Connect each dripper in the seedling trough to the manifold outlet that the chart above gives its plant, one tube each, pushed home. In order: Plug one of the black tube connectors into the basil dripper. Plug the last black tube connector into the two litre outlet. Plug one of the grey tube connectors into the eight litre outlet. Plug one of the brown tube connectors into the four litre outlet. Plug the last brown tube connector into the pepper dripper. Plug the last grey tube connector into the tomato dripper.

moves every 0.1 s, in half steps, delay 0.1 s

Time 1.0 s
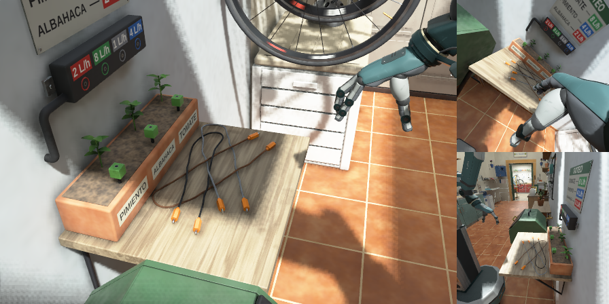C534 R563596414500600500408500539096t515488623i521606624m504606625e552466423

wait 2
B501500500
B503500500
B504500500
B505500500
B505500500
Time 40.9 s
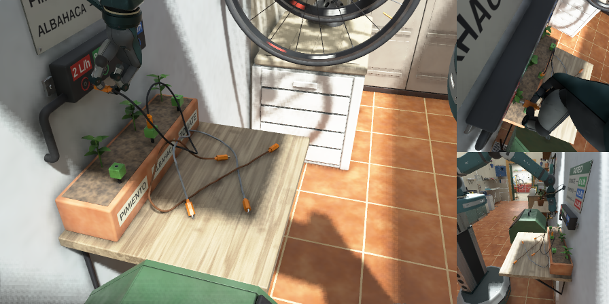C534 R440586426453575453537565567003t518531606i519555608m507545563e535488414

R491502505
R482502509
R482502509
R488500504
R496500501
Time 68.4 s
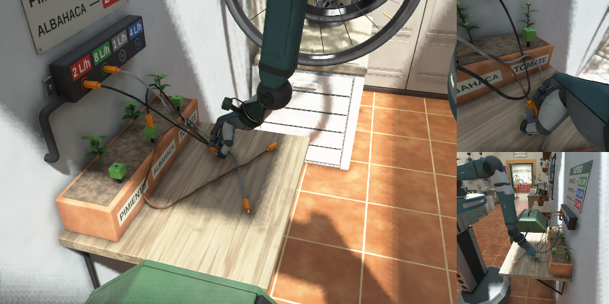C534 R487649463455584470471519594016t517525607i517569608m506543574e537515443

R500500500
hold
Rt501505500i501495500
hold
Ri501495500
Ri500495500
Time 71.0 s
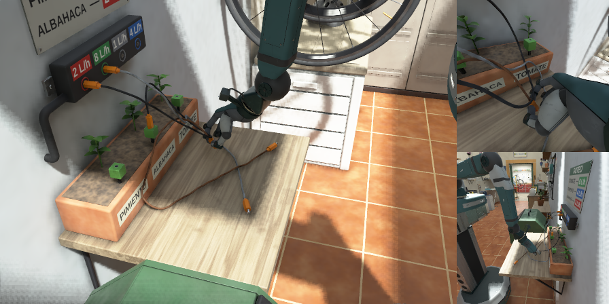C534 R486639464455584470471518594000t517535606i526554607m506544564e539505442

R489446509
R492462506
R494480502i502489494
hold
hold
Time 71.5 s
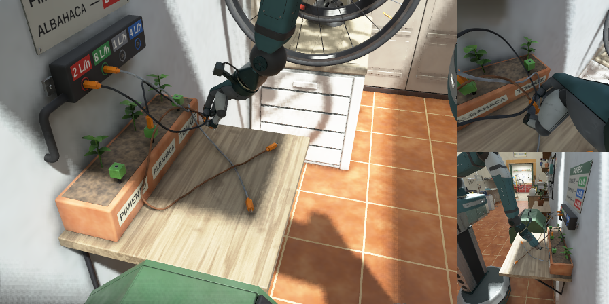C534 R484629465455584470471518594001t517534606i519556608m506545563e541497441

hold
hold
hold
R507490499505492496500
R517478499511484491500
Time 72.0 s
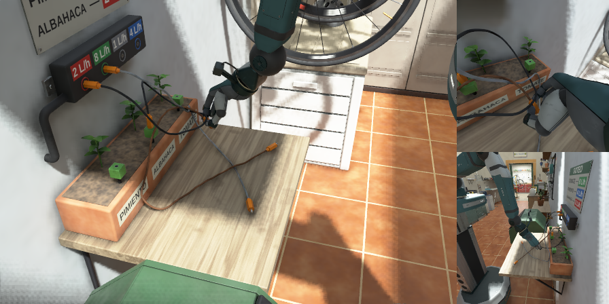C534 R484629465455584470471518594001t517534606i519556608m506545563e541496441

R522470498515476486500
R523468497518472484500
R525468496518470484500
R526468495518470484500
R525466496518470484500
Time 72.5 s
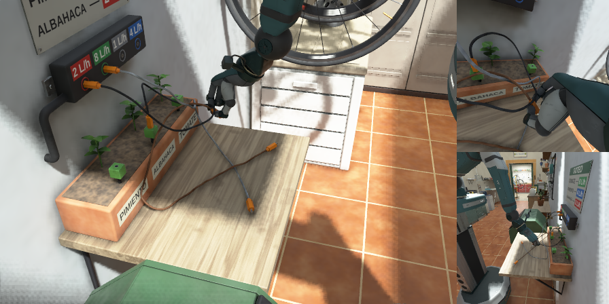C534 R491621465474593475451509586001t517534606i519556608m506545563e546486439

R525466496518470484500
R525468496516470485500
R525468496516470485500
R526468495516470485500
R525468493515470483500
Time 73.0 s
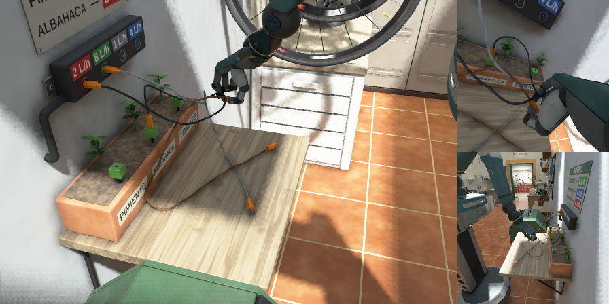C534 R499612464493599486429505570001t517534606i519556608m506545563e552476437

R523468494515468483500
R522470496516468485500
R518472496515468486500
R513474497513468485500
R504476499513468485500
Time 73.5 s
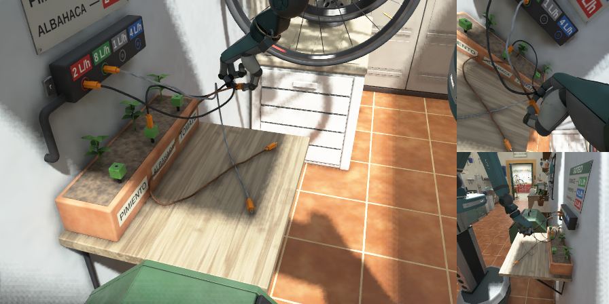C534 R505604464509600502412508547001t518534606i519556608m506545563e558468433

R496480501513468485500
R487482503512468486500
R482486504512468486500
R477488503512466486500
R471488505512466486500
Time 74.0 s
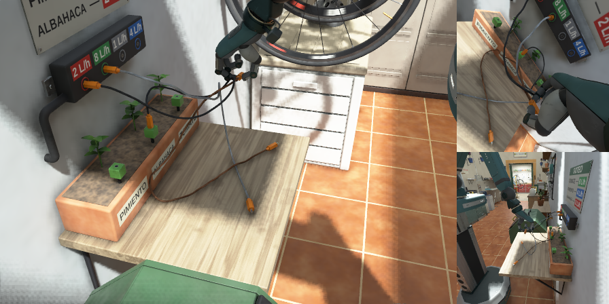C534 R503599465520596518403516519001t518534606i519556608m506545563e558467431

R469488506510466487500
R469490506510466487500
R468490505511466489500
R467490506511466489500
R467490506510466487500
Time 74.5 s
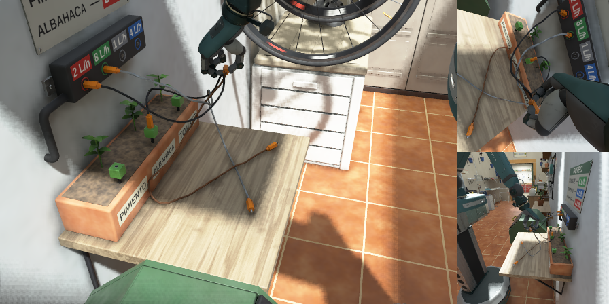C534 R495596468523591535404528490001t518534606i519556608m506545563e555469430

R469490506510466487500
R469490506510466490500
R469490506510466490500
R469490506509466488500
R471490508509466488500
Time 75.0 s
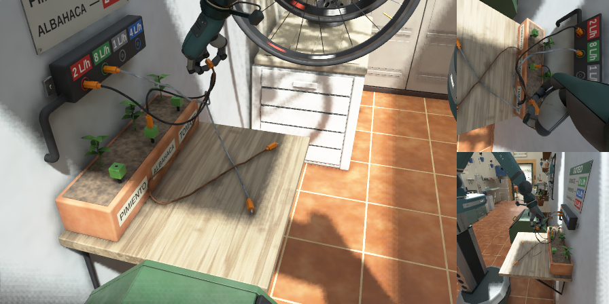C534 R487593470519584551416540464001t518534606i519556608m506545563e552472429

R469490509510464490500
R471490508510464490500
R471490508509466488500
R469490509509466488500
R469490509508464491500
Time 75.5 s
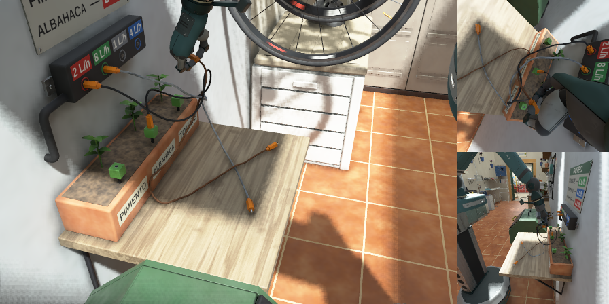C534 R478590473509578562437552443001t518534606i519556608m506545563e548476429

R471490508508464491500
R471488508507464489500
R470490511507464489500
R470490511508466491500
R470490511507468492500
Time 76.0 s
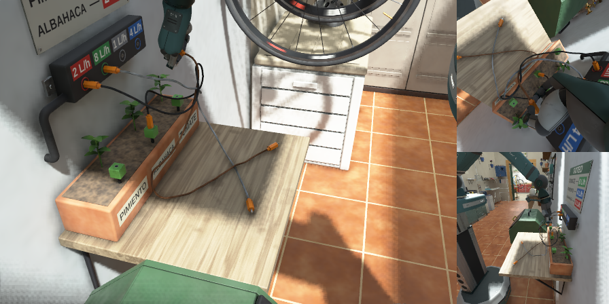C534 R469587475493573568464562430001t518534606i519556608m506545563e545480430

R464490513505474494500
R455494514504482495500
R455498514502490496500
R461500512
R478500507
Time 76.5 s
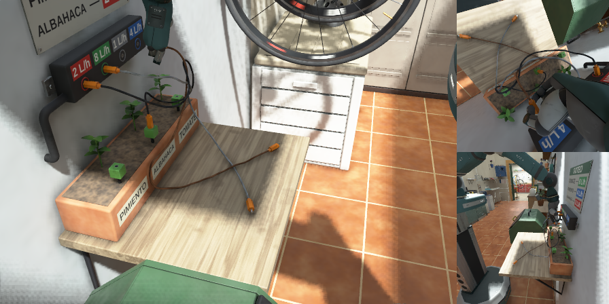C534 R458586479485571569481566427001t518534606i519556608m506545563e540490431

R492500503501500502500
hold
hold
hold
hold
hold
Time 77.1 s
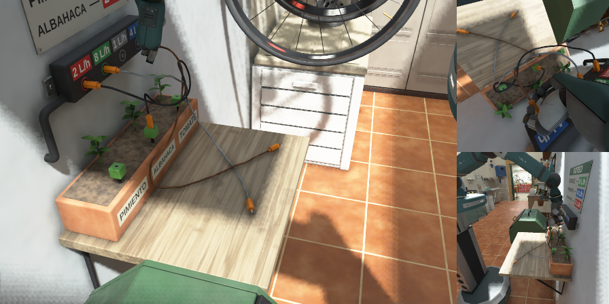C534 R456586479484571569480566427001t518534606i519556608m506545563e539491431

R491496502
R484496505
R484498505
R488498504
R494500502
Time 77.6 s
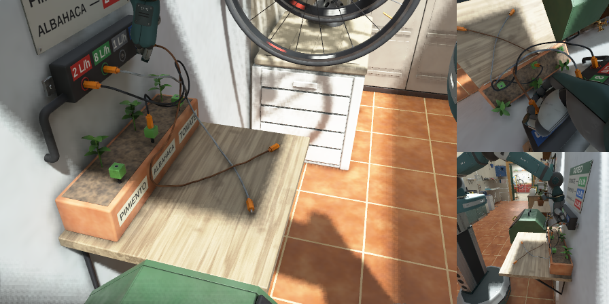C534 R453585480484571569480566427001t518534606i519556608m506545563e538494432

hold
hold
hold
hold
hold
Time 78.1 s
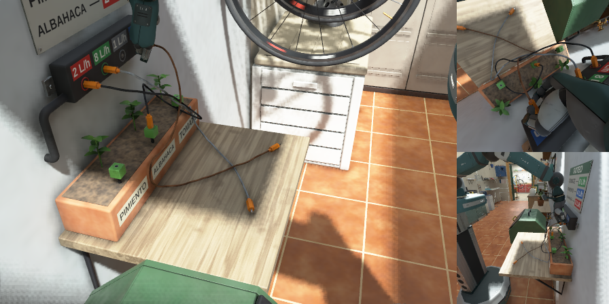C534 R453585480484571569480566427001t518534606i519556608m506545563e538494432

R494498502t501514492i503486492
R491498505t502518490i504484490
R489500506i504483489
R488498507
R486498505
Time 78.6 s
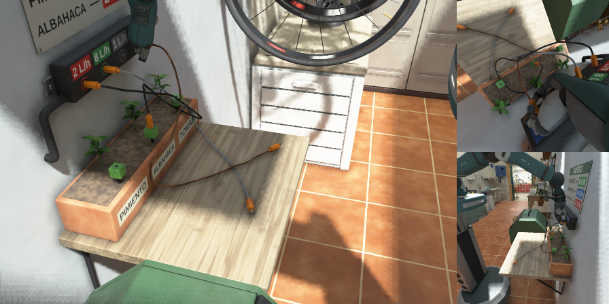C534 R452585481484571569480566427000t518535606i519556608m506545563e537496432

R485498507
R483496508
R482496509
R488496507500500500500
hold
